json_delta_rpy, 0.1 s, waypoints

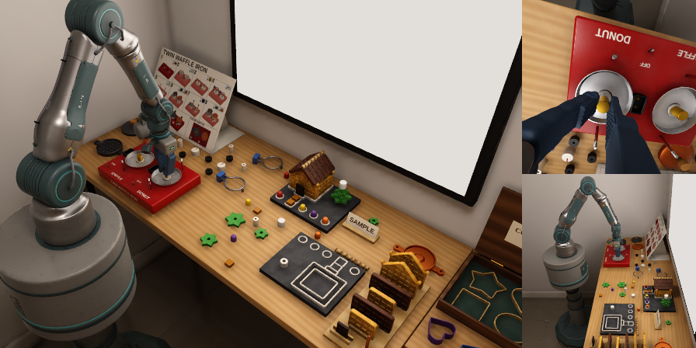R 423 140 88, -1 5 -100, -3 100 5, 17. Base. Camera -216 -1058 1139, 52 57 -63, 74 -67 0

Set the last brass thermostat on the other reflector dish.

{"arm": {"position": {"x": 1.3, "y": 1.5, "z": -8.0}, "grip": 0.09}, "base": {"forward": 0.6, "left": -0.7, "turn_left": 0.0}}
